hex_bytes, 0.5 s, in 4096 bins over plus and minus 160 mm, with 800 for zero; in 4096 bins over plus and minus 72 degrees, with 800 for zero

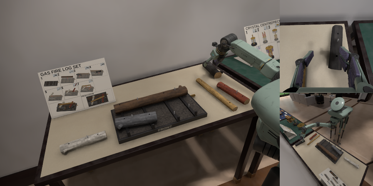R 431 602 1152, -15 82 55, 97 1 25, 76. Base. Camera 711, -7 57 82, 99 12 0

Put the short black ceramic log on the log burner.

9059FB93579F8188925D2800800800
